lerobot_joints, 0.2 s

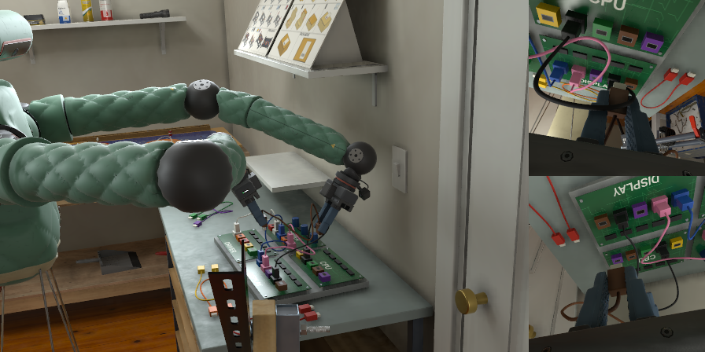R joints 101 54 -106 132 -116 76 -96, 665 -196 223, 43 0 -90, 4 100 2, 19. L joints 96 -3 -118 52 -42 95 49, 838 -173 165, -56 0 -83, 2 -100 -2, 19. Torso joints 774. Base. Camera 262 -1561 745, 28 92 -28, 95 -31 -5
{"right_j1.pos": 100.9, "right_j2.pos": 54.4, "right_j3.pos": -105.7, "right_j4.pos": 131.8, "right_j5.pos": -116.2, "right_j6.pos": 76.0, "right_j7.pos": -95.7, "right_grip.pos": 17, "left_j1.pos": 96.2, "left_j2.pos": -3.3, "left_j3.pos": -117.6, "left_j4.pos": 52.0, "left_j5.pos": -41.8, "left_j6.pos": 94.8, "left_j7.pos": 48.9, "left_grip.pos": 17, "t1.pos": 773.8, "forward.pos": 0.0, "left.pos": 0.0, "turn_left.pos": 0.0}

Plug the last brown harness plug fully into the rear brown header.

{"right_j1.pos": 97.7, "right_j2.pos": 54.9, "right_j3.pos": -108.4, "right_j4.pos": 130.9, "right_j5.pos": -120.0, "right_j6.pos": 73.5, "right_j7.pos": -97.5, "right_grip.pos": 0, "left_j1.pos": 94.0, "left_j2.pos": -3.9, "left_j3.pos": -118.2, "left_j4.pos": 50.6, "left_j5.pos": -42.7, "left_j6.pos": 93.4, "left_j7.pos": 47.3, "left_grip.pos": 0, "t1.pos": 774.4, "forward.pos": 0.0, "left.pos": 0.0, "turn_left.pos": 0.0}
